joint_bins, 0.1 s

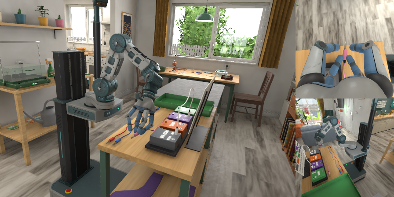R joints 29 -37 13 122 47 38 -154, 520 -244 105, 2 -58 -81, -63 62 -46, 32, tips 0 -32 157, 32 0 157, 0 19 157, -19 0 157. Torso joints 571. Base. Camera 899 -949 517, -41 86 -31, 89 45 6

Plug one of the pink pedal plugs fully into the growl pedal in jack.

128 130 123 125 119 134 139 28 128 128 128 128 128 128 128 128 128 128 128 128 128 128 128 128
